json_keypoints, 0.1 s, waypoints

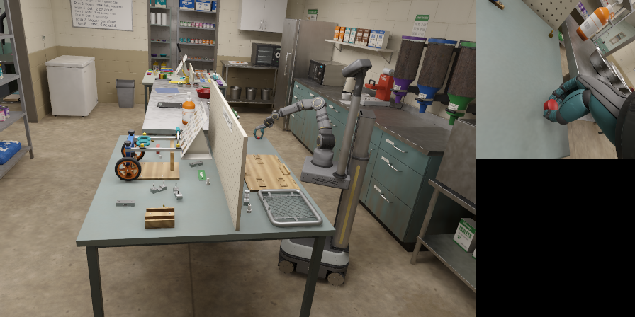R 541 -148 12, 0 0 -100, 100 -7 0, 17, tips 12 24 104, 18 53 105, 3 53 105. Base. Camera 92 2219 831, 22 -90 -38, -96 -27 8
{"arm": {"points": [541.0, -148.0, 132.4, 522.1, -147.0, 12.4, 559.2, -149.4, 12.4], "thumb": [12.3, 23.6, 104.3], "index": [18.0, 53.3, 105.3], "middle": [3.0, 53.5, 104.7]}, "base": [0.0, 0.0, 0.000]}

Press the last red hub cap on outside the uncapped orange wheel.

{"arm": {"points": [540.8, -148.9, 165.7, 529.1, -147.3, 45.7, 551.9, -148.8, 45.7], "thumb": [13.6, 32.5, 102.3], "index": [17.5, 47.7, 103.4], "middle": [3.2, 51.6, 104.0]}, "base": [0.2, -0.2, 0.000]}
